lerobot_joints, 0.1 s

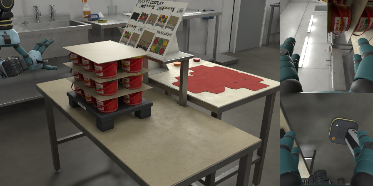R joints 88 82 -62 126 -74 111 37, 345 -317 389, -1 0 -100, -98 -18 0, 112, tips 18 -66 131, 19 66 132, -19 66 131, -19 -66 131. L joints 33 -1 -66 95 -69 -115 70, 488 78 332, 72 69 3, 2 2 -100, 112, tips 19 66 131, 19 -66 131, -19 -66 131, -19 66 131. Torso joints 714. Base. Camera 452 -1355 675, 30 88 -37, 95 -32 -1
{"right_j1.pos": 88.2, "right_j2.pos": 81.9, "right_j3.pos": -61.7, "right_j4.pos": 126.3, "right_j5.pos": -73.5, "right_j6.pos": 111.3, "right_j7.pos": 37.3, "right_grip.pos": 100, "right_thumb_x.pos": 18.4, "right_thumb_y.pos": -65.7, "right_thumb_z.pos": 131.3, "right_index_x.pos": 18.6, "right_index_y.pos": 65.6, "right_index_z.pos": 131.6, "right_middle_x.pos": -18.6, "right_middle_y.pos": 66.1, "right_middle_z.pos": 130.9, "right_ring_x.pos": -18.6, "right_ring_y.pos": -65.8, "right_ring_z.pos": 131.3, "left_j1.pos": 32.6, "left_j2.pos": -0.8, "left_j3.pos": -66.3, "left_j4.pos": 95.4, "left_j5.pos": -69.5, "left_j6.pos": -115.0, "left_j7.pos": 69.6, "left_grip.pos": 100, "left_thumb_x.pos": 18.9, "left_thumb_y.pos": 66.3, "left_thumb_z.pos": 131.0, "left_index_x.pos": 18.6, "left_index_y.pos": -65.9, "left_index_z.pos": 131.2, "left_middle_x.pos": -18.6, "left_middle_y.pos": -65.5, "left_middle_z.pos": 131.1, "left_ring_x.pos": -18.6, "left_ring_y.pos": 66.1, "left_ring_z.pos": 131.2, "t1.pos": 713.6, "forward.pos": 0.0, "left.pos": 0.0, "turn_left.pos": 0.0}

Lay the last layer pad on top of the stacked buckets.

{"right_j1.pos": 88.1, "right_j2.pos": 81.9, "right_j3.pos": -61.7, "right_j4.pos": 126.3, "right_j5.pos": -73.6, "right_j6.pos": 111.3, "right_j7.pos": 37.3, "right_grip.pos": 100, "right_thumb_x.pos": 19.0, "right_thumb_y.pos": -65.0, "right_thumb_z.pos": 131.9, "right_index_x.pos": 18.6, "right_index_y.pos": 66.0, "right_index_z.pos": 131.4, "right_middle_x.pos": -18.6, "right_middle_y.pos": 65.3, "right_middle_z.pos": 131.4, "right_ring_x.pos": -18.6, "right_ring_y.pos": -65.5, "right_ring_z.pos": 131.4, "left_j1.pos": 30.7, "left_j2.pos": -0.7, "left_j3.pos": -64.9, "left_j4.pos": 95.6, "left_j5.pos": -72.7, "left_j6.pos": -115.1, "left_j7.pos": 68.9, "left_grip.pos": 100, "left_thumb_x.pos": 18.9, "left_thumb_y.pos": 66.5, "left_thumb_z.pos": 130.9, "left_index_x.pos": 18.6, "left_index_y.pos": -65.7, "left_index_z.pos": 131.5, "left_middle_x.pos": -18.6, "left_middle_y.pos": -65.9, "left_middle_z.pos": 131.3, "left_ring_x.pos": -18.6, "left_ring_y.pos": 66.1, "left_ring_z.pos": 131.3, "t1.pos": 713.8, "forward.pos": -0.1, "left.pos": 0.0, "turn_left.pos": 0.0}
